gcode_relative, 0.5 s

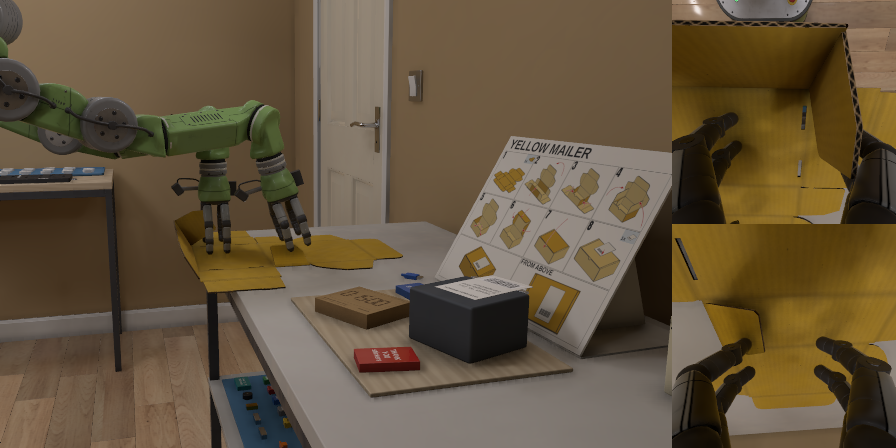R 676 -27 823, 29 3 -96, 2 100 4, 71, tips 19 -43 147, 18 44 146, -18 44 146, -18 -43 147. L 525 89 797, 1 0 -100, 3 100 0, 100, tips 18 57 146, 18 -59 147, -18 -58 147, -18 59 146. Base. Camera 350 -1451 1123, 28 94 -18, 96 -28 0

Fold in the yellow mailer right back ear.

T1 G91 G1 X0.5 Y1.3 Z-3.2 A-0.5 B-0.2 C-0.3 S71.3
T1 M100 (thumb) -0.3 -1.1 -1.0
T2 G91 G1 X0.0 Y0.0 Z0.0 A0.0 B0.0 C0.0 S85.7
T2 M100 (thumb) 0.0 1.0 0.3
T2 M100 (index) 0.0 1.0 0.0
